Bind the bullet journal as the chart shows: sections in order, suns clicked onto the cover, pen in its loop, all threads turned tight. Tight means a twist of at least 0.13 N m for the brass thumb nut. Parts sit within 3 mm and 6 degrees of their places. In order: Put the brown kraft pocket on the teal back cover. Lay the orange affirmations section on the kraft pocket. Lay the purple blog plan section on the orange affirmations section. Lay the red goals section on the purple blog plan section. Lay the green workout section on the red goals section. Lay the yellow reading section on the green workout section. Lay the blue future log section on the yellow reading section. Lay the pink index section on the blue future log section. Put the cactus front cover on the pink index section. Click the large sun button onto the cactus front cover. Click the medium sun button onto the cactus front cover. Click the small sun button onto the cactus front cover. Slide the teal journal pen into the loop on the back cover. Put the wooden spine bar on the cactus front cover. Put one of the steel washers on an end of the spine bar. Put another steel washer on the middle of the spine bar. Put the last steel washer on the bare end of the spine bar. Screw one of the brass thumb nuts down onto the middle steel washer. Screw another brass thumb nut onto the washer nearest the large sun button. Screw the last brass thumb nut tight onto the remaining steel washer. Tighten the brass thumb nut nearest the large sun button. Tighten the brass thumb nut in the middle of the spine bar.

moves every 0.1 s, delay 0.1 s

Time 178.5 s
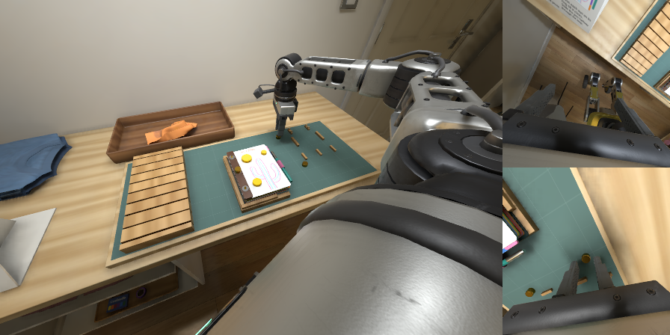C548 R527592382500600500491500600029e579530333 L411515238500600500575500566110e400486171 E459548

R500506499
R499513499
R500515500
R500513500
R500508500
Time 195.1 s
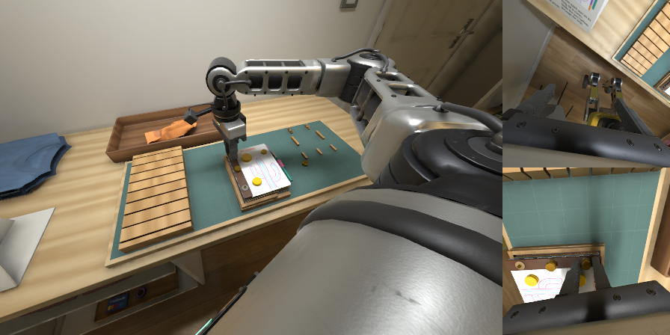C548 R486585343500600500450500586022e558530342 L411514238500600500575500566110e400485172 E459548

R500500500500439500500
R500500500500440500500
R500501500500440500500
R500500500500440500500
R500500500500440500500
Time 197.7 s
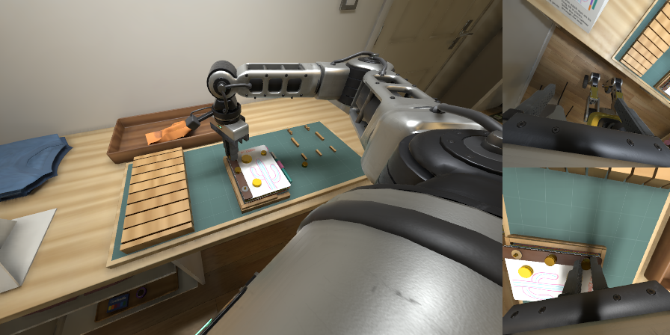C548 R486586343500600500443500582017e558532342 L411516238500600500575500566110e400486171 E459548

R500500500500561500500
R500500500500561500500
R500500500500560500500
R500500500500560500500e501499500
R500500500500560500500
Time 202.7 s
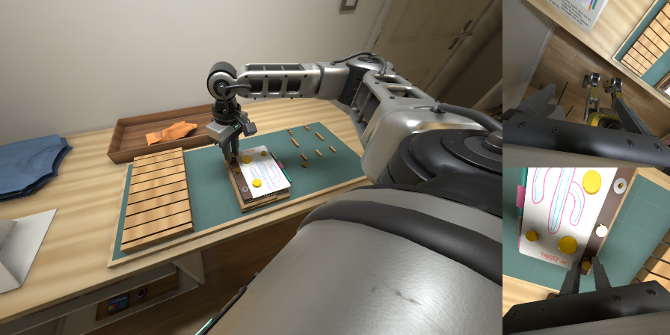C548 R486587343500600500443500418023e558532342 L411516238500600500575500566110e400486171 E459548

hold
R500500500500500500477
hold
hold
hold
R500500500500505500500
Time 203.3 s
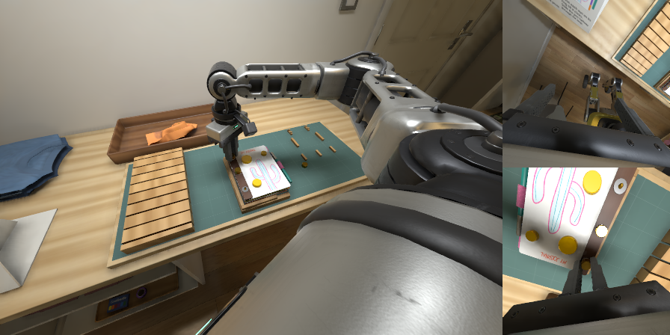C548 R486587343500600500443500418016e558532342 L411516238500600500575500566110e400486171 E459548

R500500500500525500500
R500500500500547500500e501498500
R500500500500558500500
R500500500500560500500
R500500500500561500500
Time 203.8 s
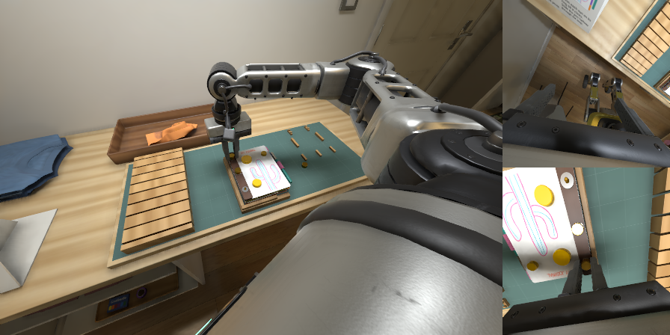C548 R486587343500600500404500473016e558532342 L411516238500600500575500566110e400486171 E459548

R500500500500561500500
R500500500500561500500e501499500
R500500500500560500500
R500500500500560500500
R500500500500561500500
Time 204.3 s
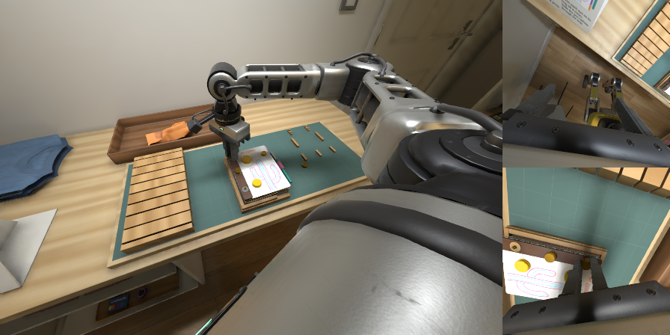C548 R486587343500600500426500567016e558532342 L411516238500600500575500566110e400486171 E459548

R500500500500561500500e500498501
R500500500500561500500
R500500500500561500500
R500500500500560500500
R500500500500560500500
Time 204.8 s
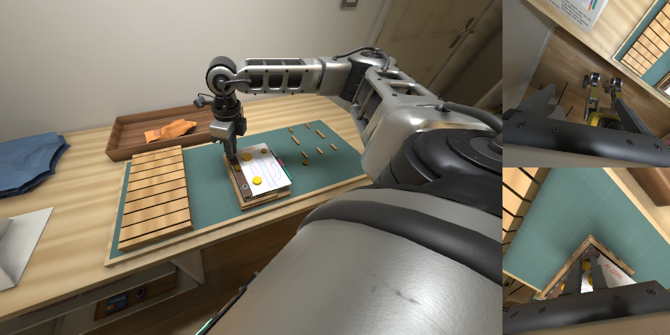C548 R486584343500600500539500592016e558530342 L411513238500600500575500566110e400485172 E459548

R500500500500561500500
R500500500500561500500
R500500500500561500500e500497500
R500500500500561500500
R500500500500561500500
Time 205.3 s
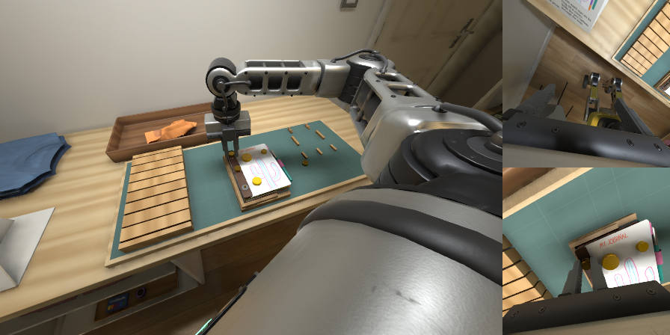C548 R486585343500600500600500505016e558531342 L411514238500600500575500566110e400486172 E459548

R500500500500561500500
R500500499500561500500
R500500499500561500500
R500500500500556500500
R500500500500536500500
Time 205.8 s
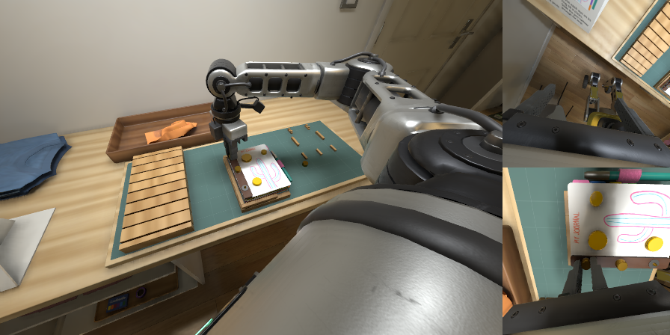C548 R486585343500600500548500412016e558532342 L411515238500600500575500566110e400486171 E459548

hold
hold
hold
R500500500500500500510
hold
hold
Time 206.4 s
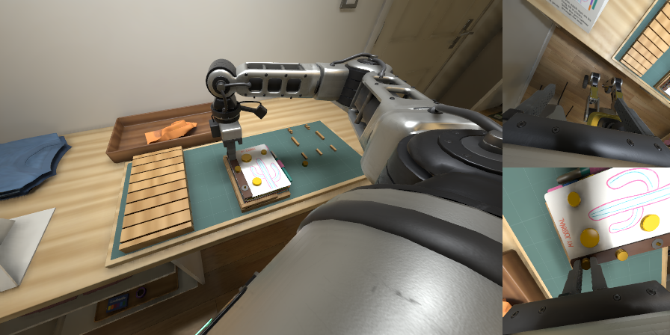C548 R486585343500600500529500404016e557533342 L411515238500600500575500566110e400486171 E459548

hold
R502492500500498500500
R505479500500493500500
R512477500500481500500e511488498
R522488501500466500500e521490494
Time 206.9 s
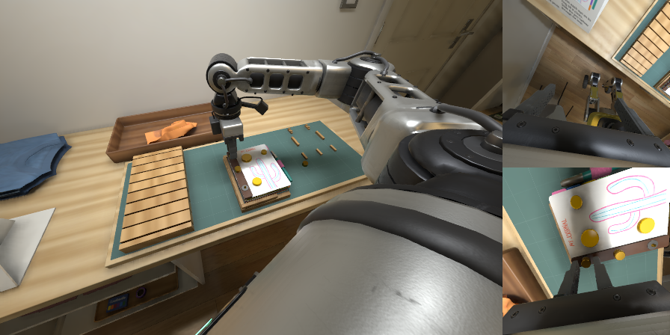C548 R487581343500600500533500406026e558531341 L411515238500600500575500566110e400486171 E459548

R529497502499456500503
R531500502499451500500
R532501501500450500500
R532500501500450500500
R532500501500449500500
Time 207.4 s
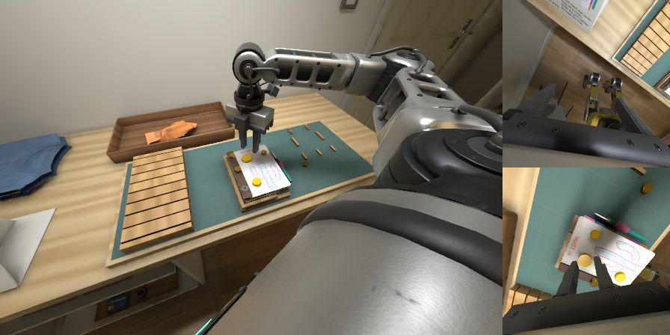C548 R501579343500600500590500456029e573529336 L411515238500600500575500566110e400486171 E459548

R532500501500449500500
R532500502500450500500
R531500502501450500500
R531500502501449500500
R532500501500449500500
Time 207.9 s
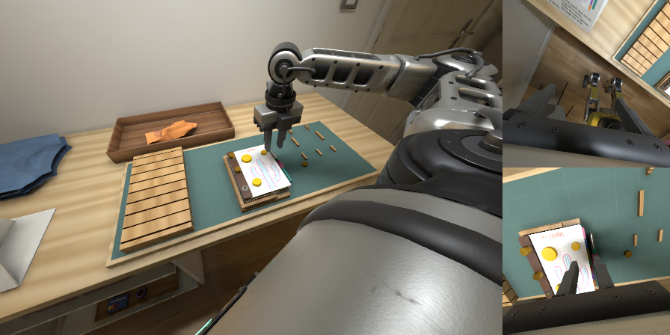C548 R518579344500600500589500546029e588527326 L411515238500600500575500566110e400486171 E459548

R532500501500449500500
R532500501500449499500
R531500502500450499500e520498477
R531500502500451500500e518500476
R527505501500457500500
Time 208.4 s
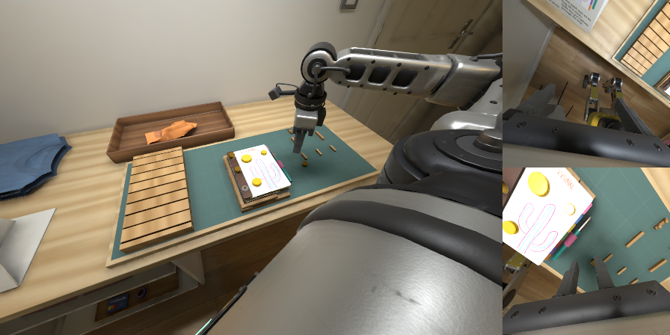C548 R534579345500600500524500597029e600525314 L411515238500600500575500566110e400486171 E459548

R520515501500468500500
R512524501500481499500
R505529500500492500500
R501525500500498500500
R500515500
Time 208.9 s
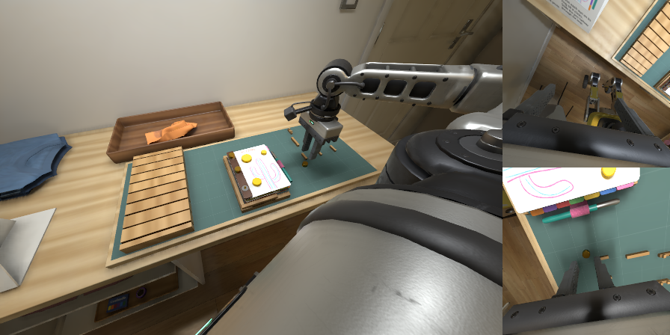C548 R545588345500600500465500594029e605524307 L411515238500600500575500566110e400486171 E459548

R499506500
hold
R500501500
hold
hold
